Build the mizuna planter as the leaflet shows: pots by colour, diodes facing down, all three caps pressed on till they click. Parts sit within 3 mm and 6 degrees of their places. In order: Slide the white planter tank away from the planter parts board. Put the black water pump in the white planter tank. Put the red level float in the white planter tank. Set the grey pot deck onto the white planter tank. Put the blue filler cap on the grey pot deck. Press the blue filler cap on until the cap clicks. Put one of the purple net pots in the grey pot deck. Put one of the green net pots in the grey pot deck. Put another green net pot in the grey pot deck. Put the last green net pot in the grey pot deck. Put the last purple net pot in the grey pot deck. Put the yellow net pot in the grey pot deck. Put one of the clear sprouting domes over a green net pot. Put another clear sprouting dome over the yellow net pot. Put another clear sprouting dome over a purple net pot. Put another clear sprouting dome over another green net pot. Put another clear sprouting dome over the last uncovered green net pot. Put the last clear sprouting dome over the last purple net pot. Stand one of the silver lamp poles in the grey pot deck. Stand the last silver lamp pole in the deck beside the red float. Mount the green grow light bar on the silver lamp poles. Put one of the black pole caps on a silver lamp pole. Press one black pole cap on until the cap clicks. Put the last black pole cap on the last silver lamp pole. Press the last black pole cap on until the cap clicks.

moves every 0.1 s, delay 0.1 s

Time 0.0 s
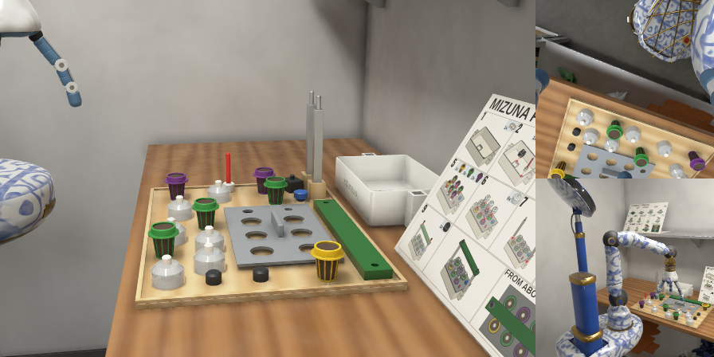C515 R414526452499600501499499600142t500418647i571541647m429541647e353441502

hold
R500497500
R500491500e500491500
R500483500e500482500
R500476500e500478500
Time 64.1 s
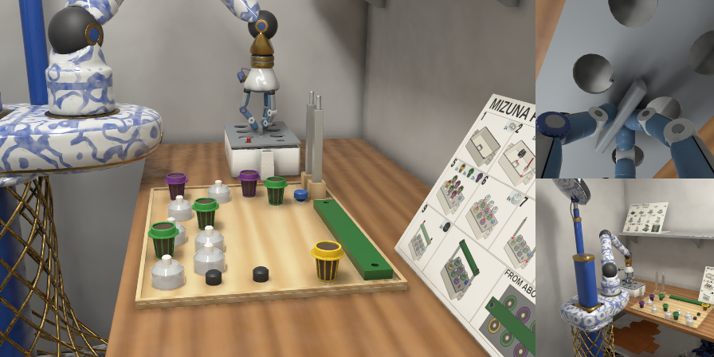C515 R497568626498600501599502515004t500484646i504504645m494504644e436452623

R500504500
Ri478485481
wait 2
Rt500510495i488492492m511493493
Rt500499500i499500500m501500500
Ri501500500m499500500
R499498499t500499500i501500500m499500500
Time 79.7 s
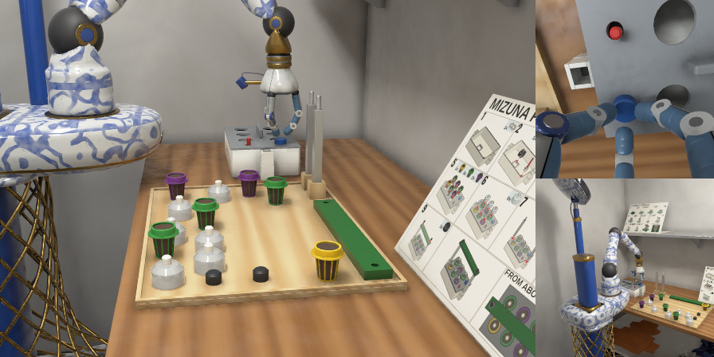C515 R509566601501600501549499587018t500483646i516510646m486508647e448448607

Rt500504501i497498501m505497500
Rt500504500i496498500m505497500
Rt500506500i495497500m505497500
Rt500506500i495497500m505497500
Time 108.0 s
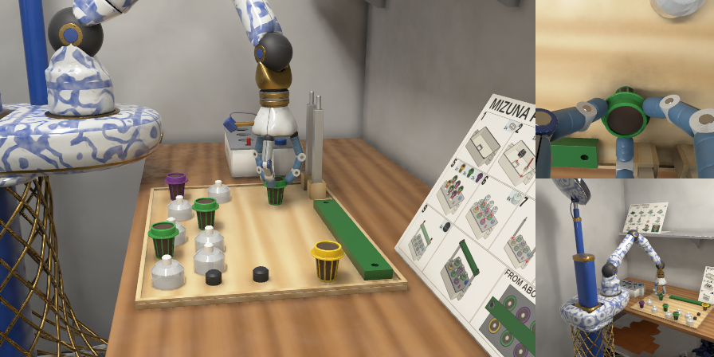C515 R505578538501600499533500594037t500474646i524513646m478513647e465453573

Rt500511496
hold
hold
R498494500
R495486501
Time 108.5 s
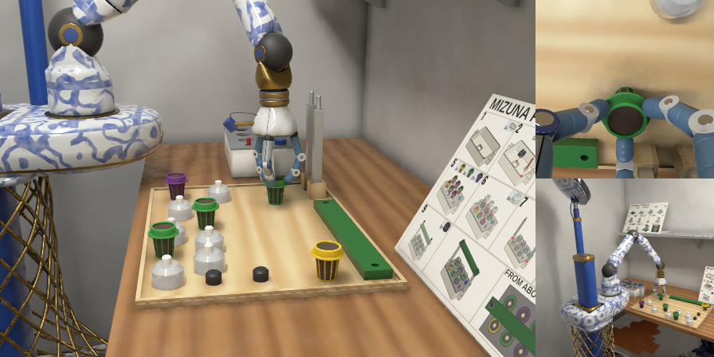C515 R505578538501600499533500594035t500476646i523514647m478513647e465453573

R487479505
R480476510
R479473523500501500500
R481472536
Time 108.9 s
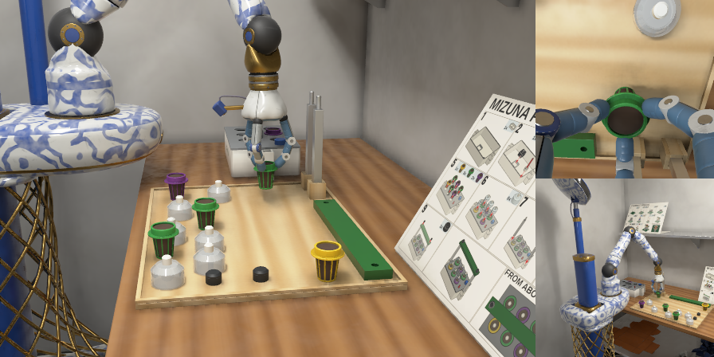C515 R500570540502600499534500594035t500476646i523514647m478513647e458446575

R486474546501501501500e469481527
R491478550
R496482552500501501500
R498484553500502501500m515493493
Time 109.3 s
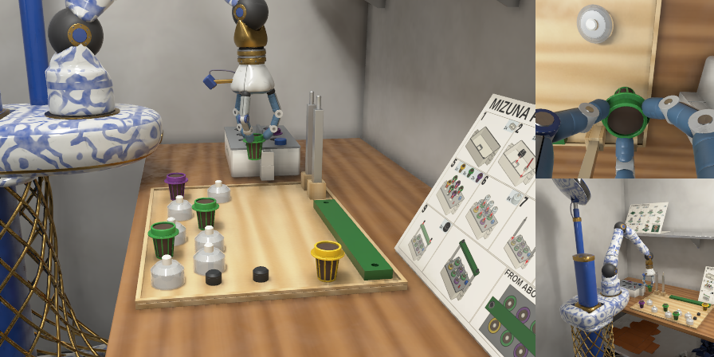C515 R494558561502600500535500594035t500476646i523514647m478513647e444437585

R501486553
R502487553501501501500
R503489554501501501500e487500521
R504490554501501500500e489502522
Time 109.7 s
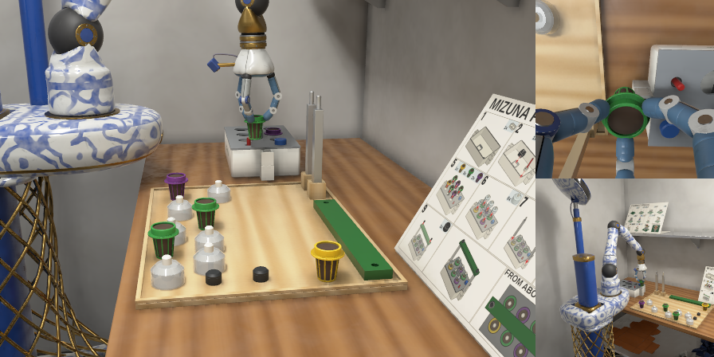C515 R494552584501600499537500593035t500476646i523513647m478513647e435434594

R505492554501501500500e492504521
R505493554501501500500e494506520
R506494554501501500500e496508521
R507495554501502500500e499511521
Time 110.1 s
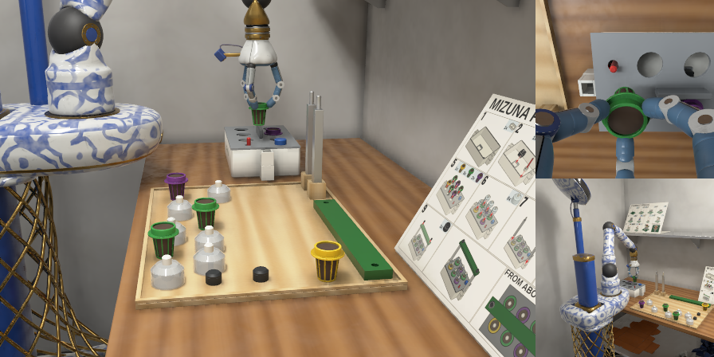C515 R496549607501600499539500592035t500476646i523513647m478513647e431436603

R507497554e501513522
R508499554501501500500i485493493m515493494e502515523
R508501554e504518524
R508504551501501500500e506520523
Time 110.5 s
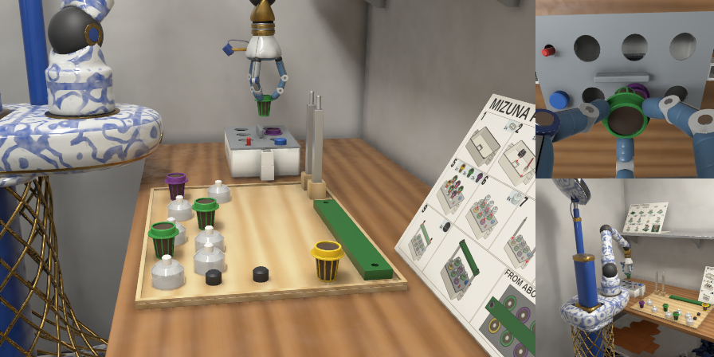C515 R500548630501600499541500591035t500476646i523514647m478513647e431442613

R507507543e506519520
R506510533
R504512521
R503511512
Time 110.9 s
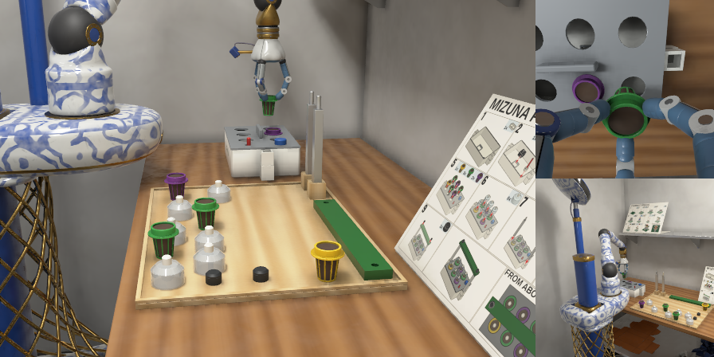C515 R502552647500600499541500591035t500476646i523514647m478513647e434450623

R502507505t500508497i486494494m513494494
Rt500506498i488495496m511495496
hold
hold
